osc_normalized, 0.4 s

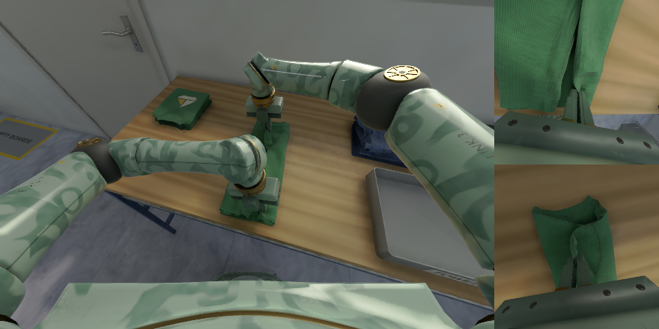R 614 -73 48, 5 -18 -98, -28 -95 16, 5. L 326 -41 28, -7 -25 -96, -26 -93 26, 2. Base. Head 0 55. Camera 160 0 470, 57 0 -82, 0 -100 0

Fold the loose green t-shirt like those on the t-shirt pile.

[0.007, 0.022, -0.007, 0.000, 0.000, 0.000, 0.73, 0.006, 0.019, -0.003, 0.000, 0.000, 0.000, 0.68, 0.000, 0.000, 0.000, 0.000, 0.000]
